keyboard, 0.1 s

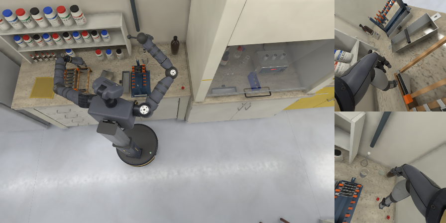R -176 1211 1029, 0 100 0, 18 0 98, 96, tips 15 -12 123, 21 106 124, 4 106 125, -13 107 122, -28 104 102. L -829 1535 1051, -1 98 18, -100 1 -7, 27, tips 16 -18 125, 15 -76 125, 6 -44 74, -10 -41 66, -21 -39 59. Base. Camera 1690, -1 93 36, 100 1 0

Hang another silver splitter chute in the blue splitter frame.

L> a20 f2 w2 i1
